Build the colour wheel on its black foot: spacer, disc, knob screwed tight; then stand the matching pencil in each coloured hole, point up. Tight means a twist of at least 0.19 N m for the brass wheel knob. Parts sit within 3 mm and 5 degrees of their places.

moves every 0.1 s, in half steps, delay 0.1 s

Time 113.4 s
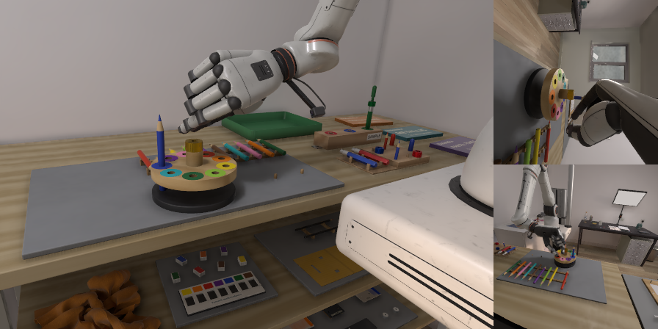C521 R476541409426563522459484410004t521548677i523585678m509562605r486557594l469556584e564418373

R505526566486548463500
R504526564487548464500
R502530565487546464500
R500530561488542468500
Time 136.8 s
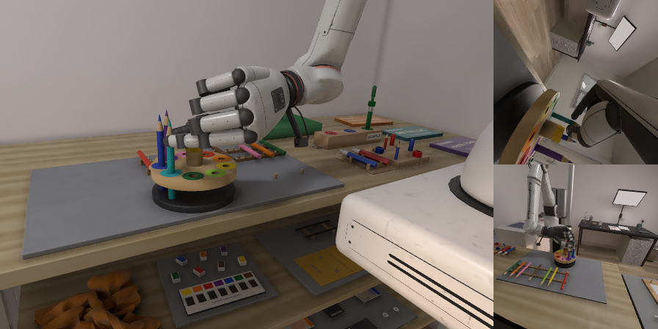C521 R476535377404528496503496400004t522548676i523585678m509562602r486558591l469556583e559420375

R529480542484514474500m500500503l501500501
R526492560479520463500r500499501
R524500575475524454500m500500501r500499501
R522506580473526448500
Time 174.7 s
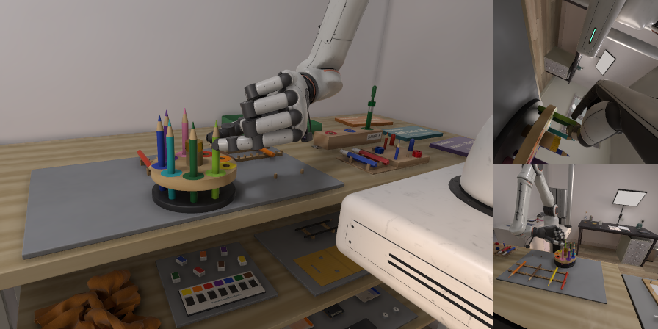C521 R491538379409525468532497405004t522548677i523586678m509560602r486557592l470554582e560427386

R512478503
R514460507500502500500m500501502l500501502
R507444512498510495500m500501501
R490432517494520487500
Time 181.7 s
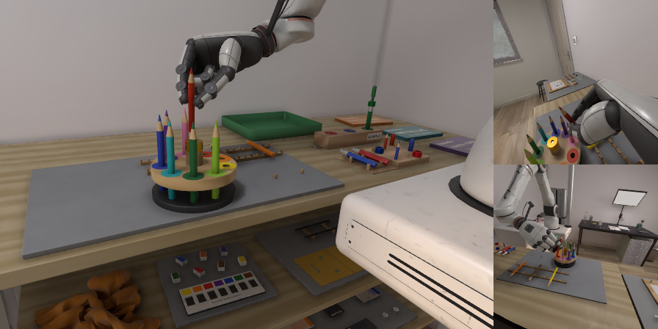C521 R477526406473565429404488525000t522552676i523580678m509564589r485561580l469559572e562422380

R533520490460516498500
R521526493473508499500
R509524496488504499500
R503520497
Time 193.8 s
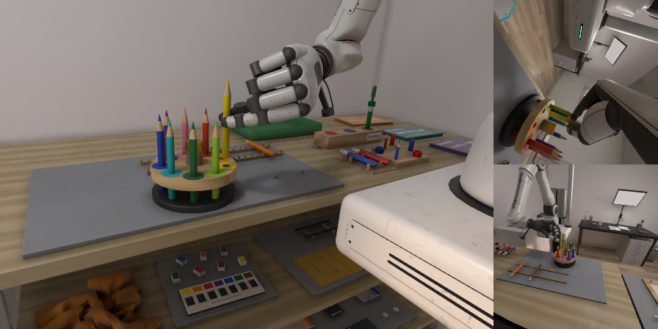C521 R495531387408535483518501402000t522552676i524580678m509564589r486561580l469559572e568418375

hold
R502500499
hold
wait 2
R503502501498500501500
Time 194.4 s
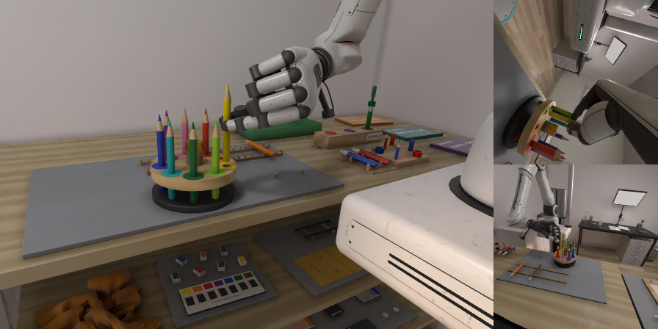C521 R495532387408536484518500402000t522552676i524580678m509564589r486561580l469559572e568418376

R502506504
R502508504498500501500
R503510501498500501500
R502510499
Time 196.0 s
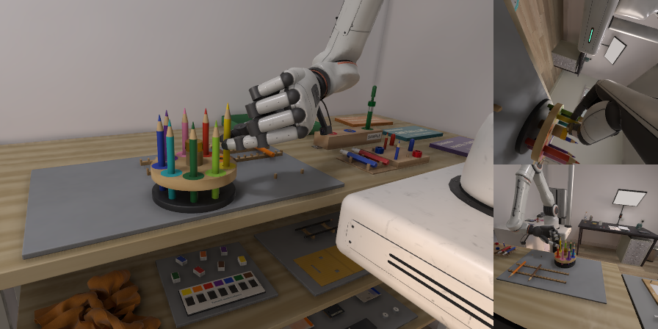C521 R495541387408535483518498402000t522552676i524580678m509564589r486561580l469559572e565423384

R502510499
R502510499
R502508499
R502508499
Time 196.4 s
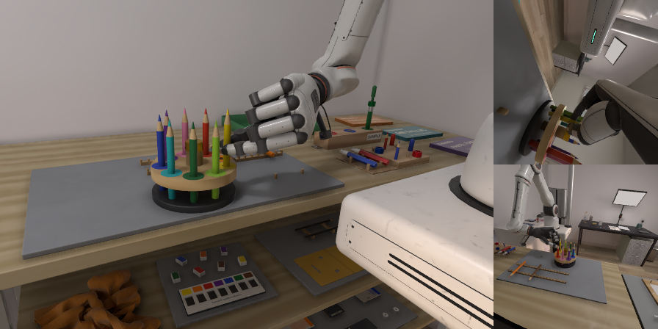C521 R495543387408535483518498402000t522552676i524580678m509564589r486561580l469559572e564425386

R502510499
R502510499
R501508497
R501504497
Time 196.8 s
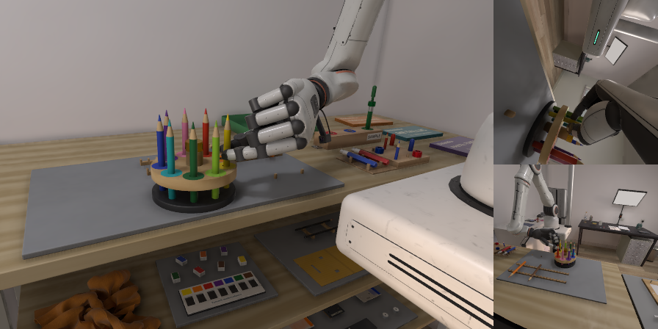C521 R495545387408535483518498402000t522552676i524580678m509564589r486561580l469559572e564426387

hold
hold
Rt502509497i501492498
Rt500503499i500497499
Rt500499500i500500499
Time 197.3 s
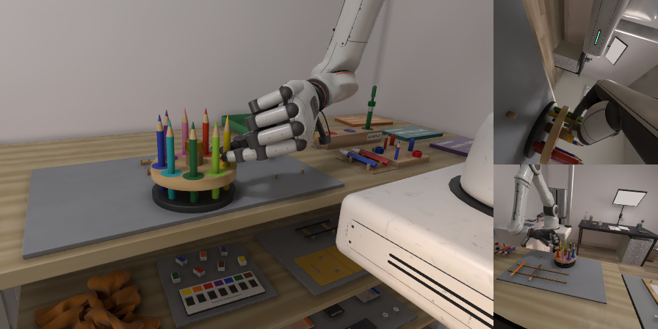C521 R495546387408535483518498402000t522552676i523580678m509564589r486561580l469559572e564426387

Rt500498500i500501499
Rt500498500i500502500
Rt500498500i500502500
hold
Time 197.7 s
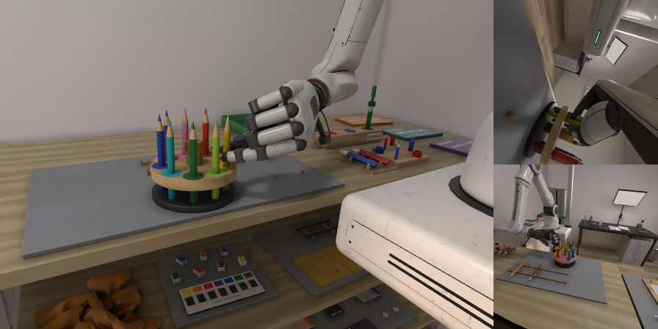C521 R495546387408535483518498402002t522550676i523582678m509564589r486561580l469559572e564426387

Ri499502500m500498504r500498503l501498503
R502498499m500497506r500498504l500498505
R507492501m500499511r500497509l501496506
R512486503m500500509r500499506l501499507
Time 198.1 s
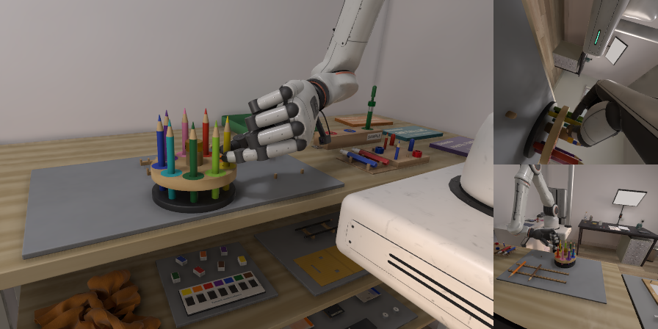C521 R495546387408535483518498402003t522548676i523584678m509562593r486560583l469557575e564426387

R517478510498504495500m499500506r500500505
R520472520494508487500m499500503r500500503l500501504
R518474536490516476500m500500503r500500503
R514484553485522465500i500501500m500500503r500500503l500500502
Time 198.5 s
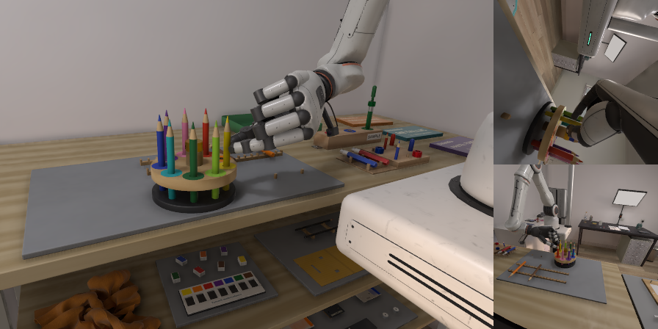C521 R499541391410542486513494401003t522548676i523584678m509561603r486558591l469556583e568422382

R510494563481526456500r500499502
R506500569477528453500l501499501
R503504571478530451500r500499501
R504506570478532451500
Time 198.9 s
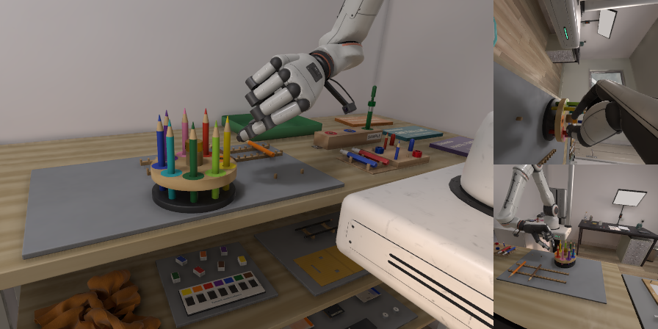C521 R502541404424565493492480402004t522548676i523585678m509561605r486558593l469556584e570421381

R503508573478532451500
R503510573479530452500
R502510574481530452500
R502510574481530452500
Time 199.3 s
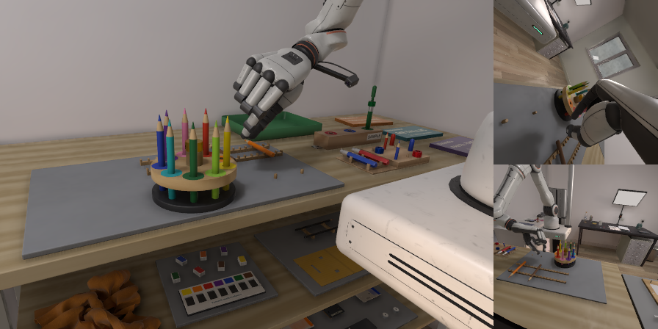C521 R504544420452588494461473412004t522548676i523585678m509561605r486557594l470555584e568424385

R503512571481530452500
R503516571481530452500
R503518571482530453500
R503520571483528455500
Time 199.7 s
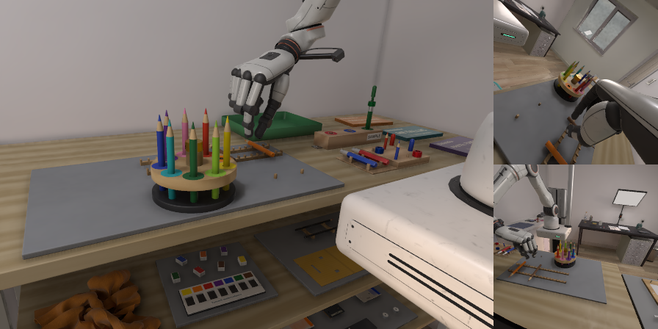C521 R506548438490598484431481430004t522548676i523585678m509561605r486557594l470555584e561435397

R502522565484526459500
R501522556486522463500
R502518539491516474500
R503514523497510484500
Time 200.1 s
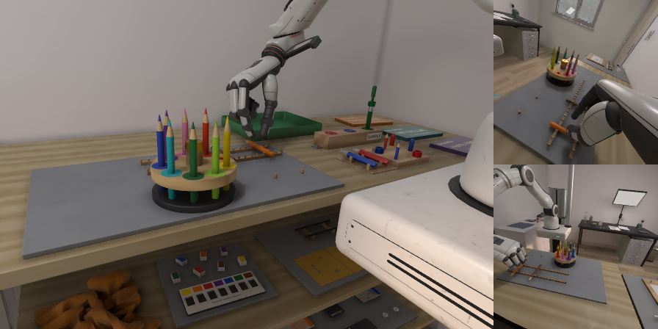C521 R508552450513595472417495445004t522548676i523585678m509561605r486557594l470555584e557447405

R502506510501504493500
hold
hold
hold
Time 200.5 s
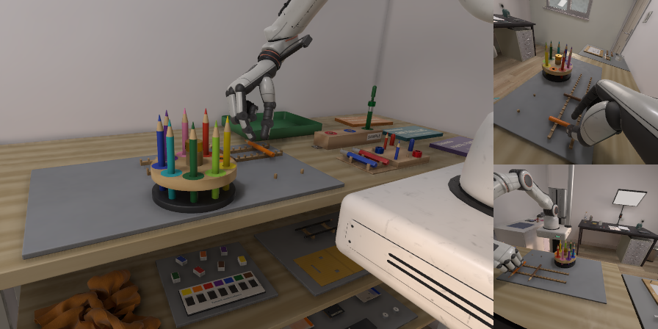C521 R508554453519593469414500449004t522548676i523585678m509561605r486557594l470555584e556451407

R502504499500500500500
R502508499
R500514500
R500518500
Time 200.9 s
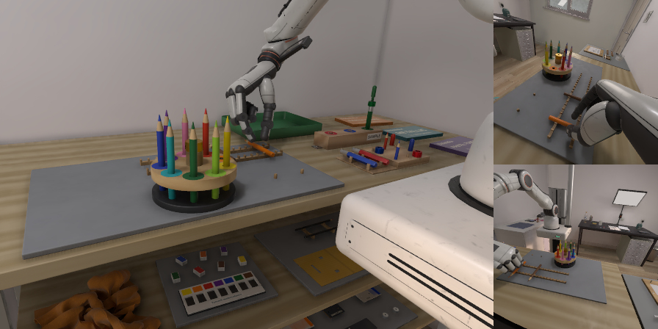C521 R508555453519593469414500449004t522548676i523585678m509561605r486557594l470555584e556452408

R500520500
R500518500
R502512499
R502508499
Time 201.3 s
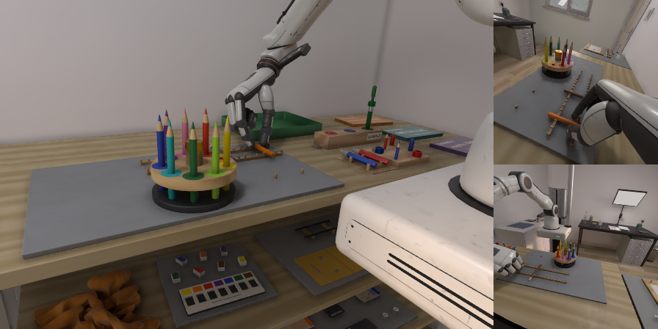C521 R508560454519593469414500449004t522548676i523585678m509561605r486557594l470555584e556454409

hold
hold
Rt499500500
hold
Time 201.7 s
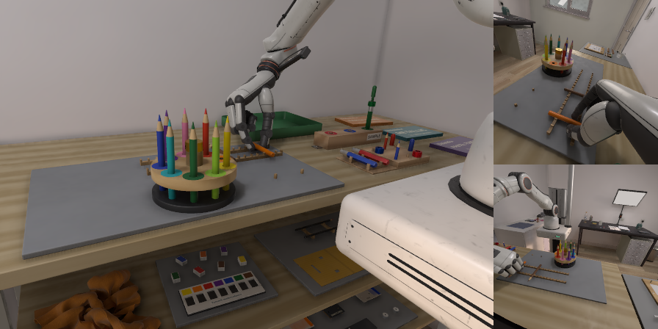C521 R508561454519593469414500449004t522548676i523585678m509561605r486557594l470555584e556455409

Rt499502500i499499500
Rt499504500i500497500
Rt500504500
Rt500504500i500496500
Rt500499500i500496500
Rt500502499i500498499
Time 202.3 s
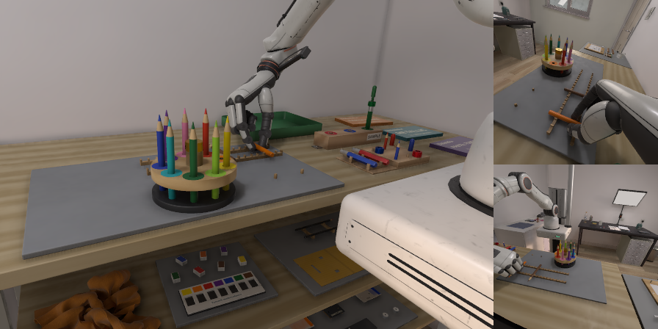C521 R508561454519593469414500449000t521552677i522582678m509561605r486557594l470555584e556455409

Rt501508498i501495498m500500497r500500497l500501498
Rt501513496i501491497m500500495r500500496l501501496
Rt501512496i502490497r500500496
Rt501512496i502489496m500500495r500500496l501501496
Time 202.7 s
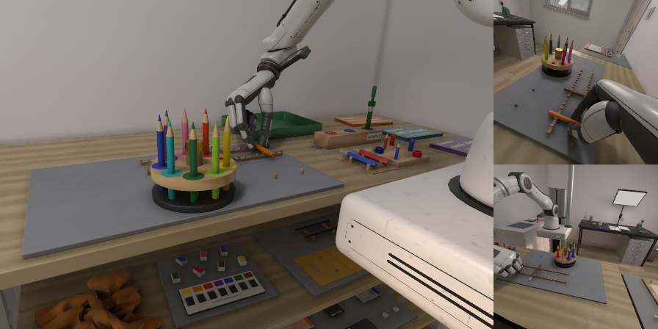C521 R508561454519593469414500449000t522553676i523581678m509562601r486557590l470556581e556455409

Rm500500496r500500496l501501496
Rm500500496r500501496
Rm500500496r499501496l500501497
hold
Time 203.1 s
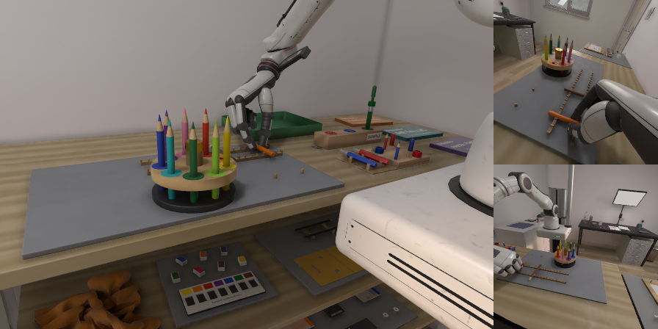C521 R508561454519593469414500449000t522553676i523581677m509562597r486557586l470557577e556455409

R501492497m500500496r499501496l500501497
R500484496501498502500m500500496l500501497
R498470486502492510500
R497460473504486520500m500501497r500502498l500501498
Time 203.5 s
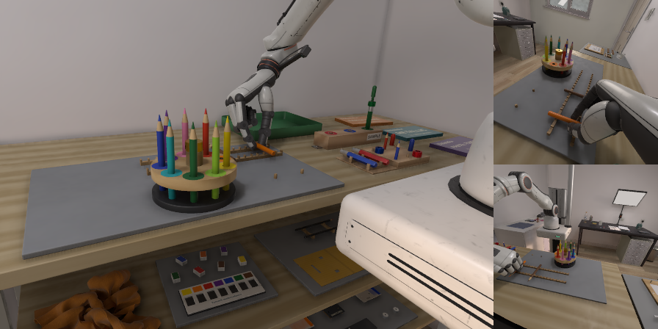C521 R508560453518593470415500448000t521553676i523581677m509562592r486558581l469559574e556454409

R497456458509480531500
R496456447511472541500
R495458439512468547500
R493464440512466547500
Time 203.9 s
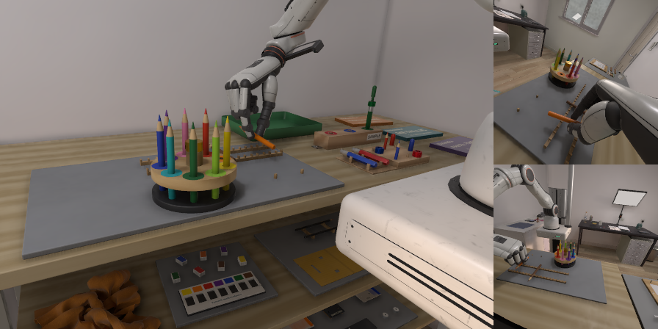C521 R506550444497598479428484432000t521553676i523581677m509563589r486560580l469560572e560438399

R493466440512466547500
R493468440512466547500
R493470440510466548500
R493472440510464548500
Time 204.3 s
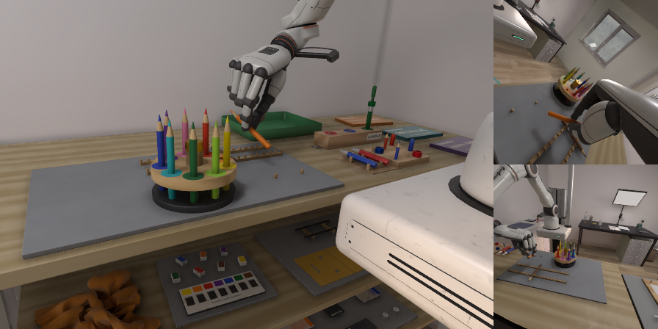C521 R503543433471595486453473416000t521553676i523581677m509563589r486560580l469560572e563431393

R494474441510464548500
R492474442511464550500
R490476443513466549500
R490478443512466547500
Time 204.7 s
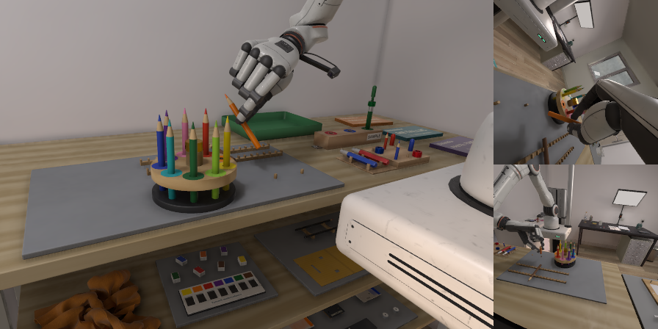C521 R499536419439577482492472404000t521553676i523581677m509563589r486560580l469560572e565426388

R490478443512464547500
R489480446512464547500
R487484447512466547500
R488488448510468544500
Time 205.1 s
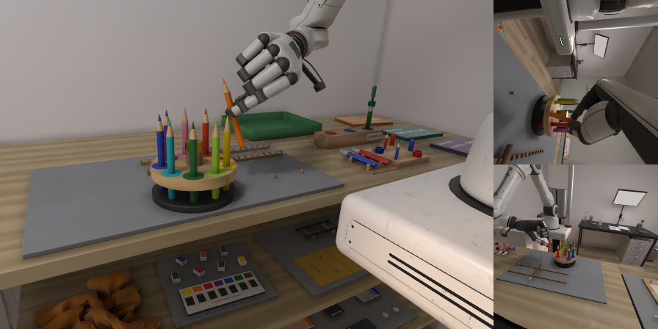C521 R495530406421554471525485404000t521553676i523581677m509563589r486560580l469560572e563425386

R490496458509472535500
R494504472507480525500
R497512484502490514500
R500514491500496504500
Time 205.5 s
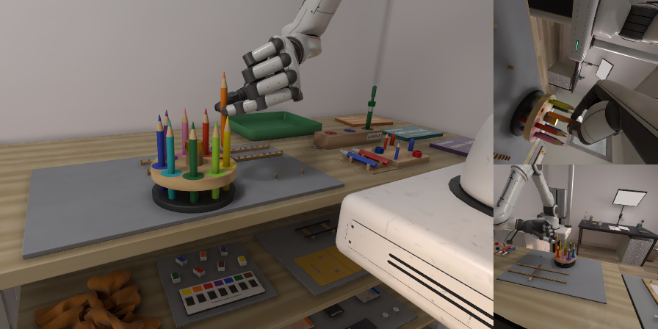C521 R492529397416536459544500410000t521553676i523581677m509563589r486560580l469560572e560427387

R501512497
R502508499
hold
hold
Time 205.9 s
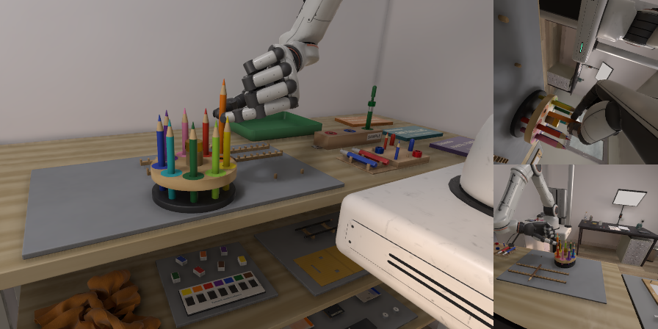C521 R492531397416535458545500411000t521553676i523581677m509563589r486560580l469560572e560428388

hold
R502500499499500498500
R501504502497500497500
R501508502496500495500
R501508502497500497500
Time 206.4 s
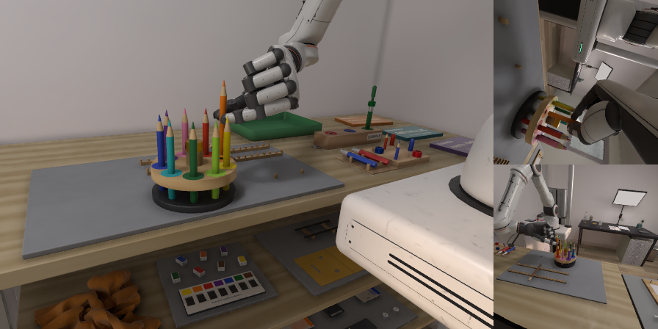C521 R492532397417536458545498411000t521553676i523581677m509563589r486560580l469560572e559429389

R502508499
R502508499
R502510499
R502510499
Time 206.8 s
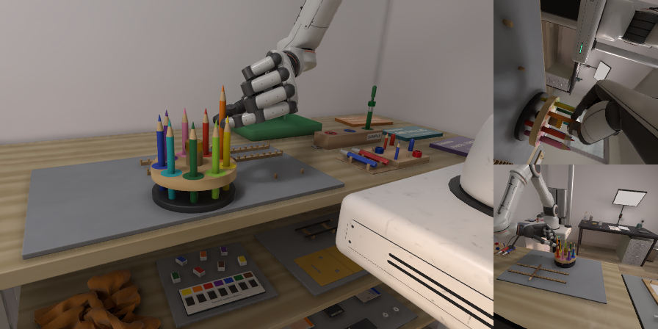C521 R492534397417536457545496411000t521553676i523581677m509563589r486560580l469560572e558431391

R501508497
R501508497
R502510499
R502508499
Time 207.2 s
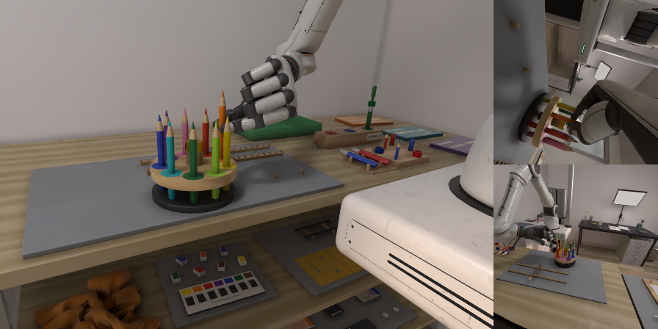C521 R492537397417536457545496411000t521553676i523581677m509563589r486560580l469560572e558432392

R502508499
R502508499
R502508499
R503508497
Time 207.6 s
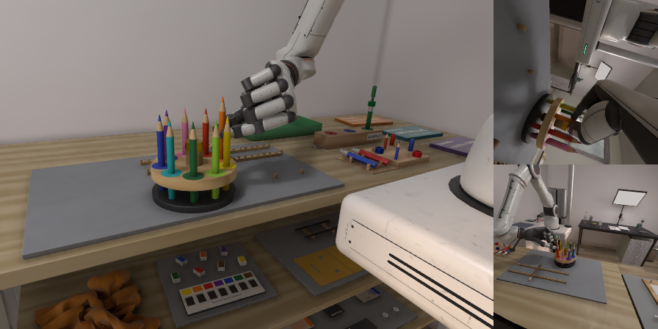C521 R492539398417536457545496411000t521553676i523581677m509563589r486560580l469560572e557434393

R503510497
R502510499
R502508499
R502508499
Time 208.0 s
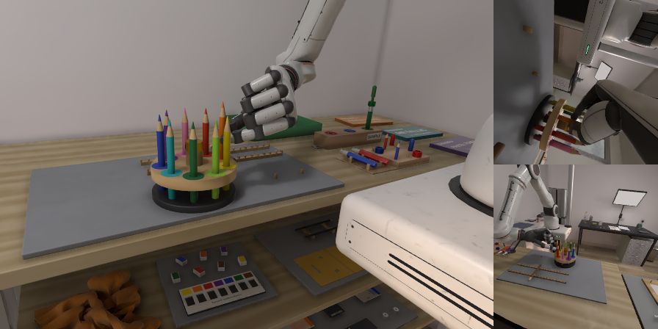C521 R492541397417536457545496411000t521553676i523581677m509563589r486560580l469560572e557435394

R502508499t502511497m500501500r500501499
R502508499
R502508499
R502508499
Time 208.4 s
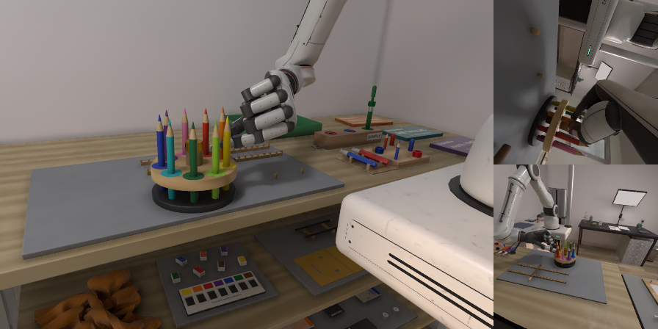C521 R492544397417536457545496411000t522553676i523581677m509564589r486561579l469560572e556436395

R502506499
hold
hold
hold
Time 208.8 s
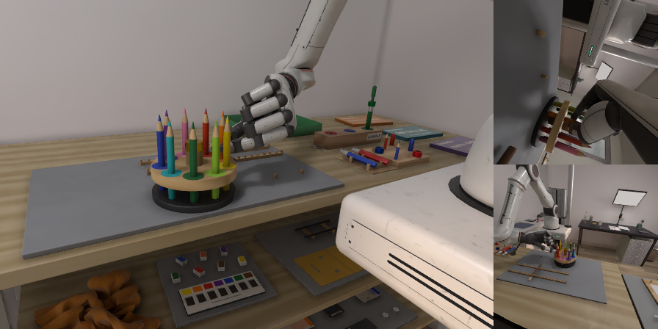C521 R492545398417536457545496411000t522553676i523581677m509564589r486561579l469560572e556437396

Rt501506498i501495498
Rt499500500i500499500
Rt500499500i500501500
Rt500498500i500501500
Rt501498500i500502500
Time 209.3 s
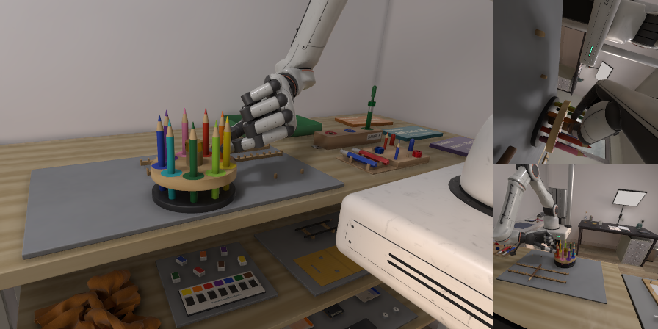C521 R492545398417536457545496411000t521552676i523582678m509564589r486561579l469560572e556437396

hold
Rt500499500
Rt499498500m500497505r500498506l501498505
Rt499497500i499501500m500499505r500498505l500498505
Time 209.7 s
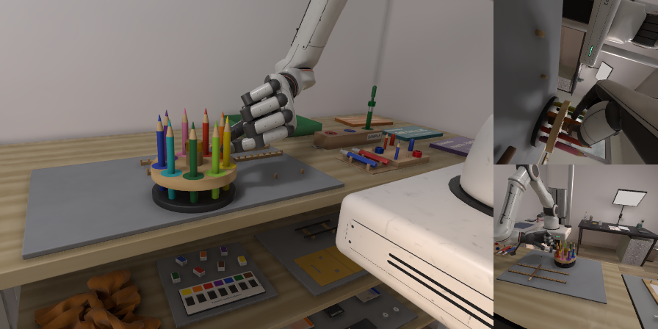C521 R492545398417536457545496411003t522550676i523584678m509564589r486561579l469560572e556437396

Rt500498500m500499510r500497510l501497508
R504496498i499501500m500500507l500499505
R506492499m500500504r500500505l500500504
R511486504m499500503r500500503l501500502
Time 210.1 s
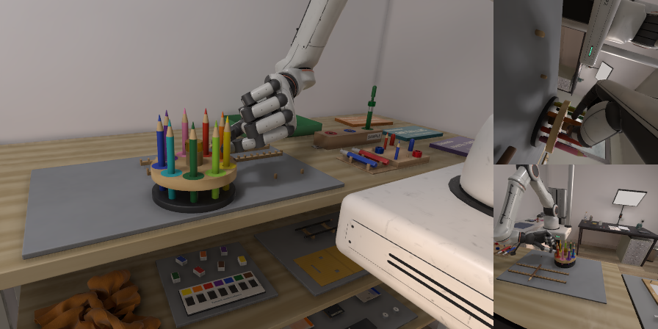C521 R493545398417536457545496411005t521548676i522586678m509562600r486557590l469556581e556436396

R517478508m499500503r500500503l501500502
R517476508m500500503l501500502
R512480503m500500503l500499502
R507488501m500500503
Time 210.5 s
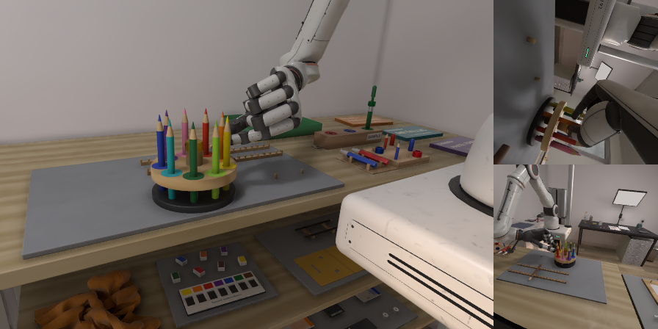C521 R495541399417537457545497411005t521548676i522586678m509562603r486557593l470556583e559434394

hold
hold
hold
hold
R512490503t500496500i500503500
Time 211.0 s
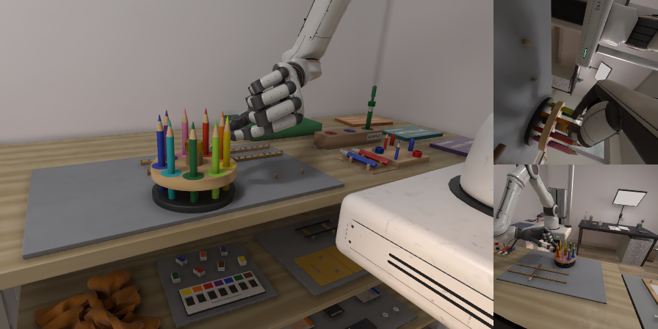C521 R496540399417537457545496411005t521548676i522586678m509562605r486557593l469555584e559434394

R524482509t500491500i499509500
R536472517t500487500i499513500
R545464522
R548460525
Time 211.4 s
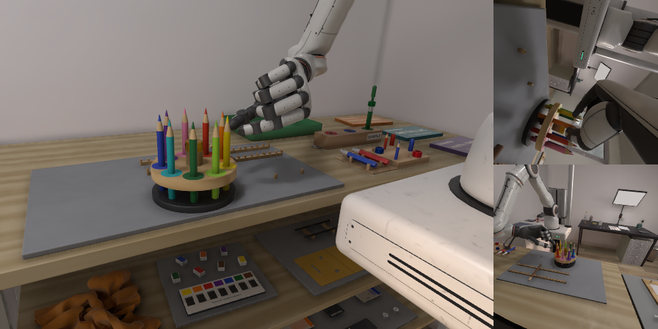C521 R500536402417537457545497411018t521539676i522594678m509562606r486557593l469555584e562432394

R546462521
R538470516
R527480512
R513490505
